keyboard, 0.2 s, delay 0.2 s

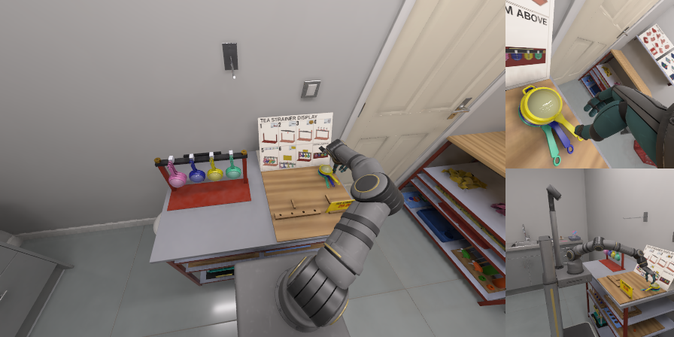R 437 640 581, 0 100 -1, 93 1 37, 28, tips 13 19 105, 18 60 105, 3 59 105. Base. Head -8 47. Camera 1555, 0 73 68, 100 0 0

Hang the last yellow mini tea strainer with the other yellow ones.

> x1
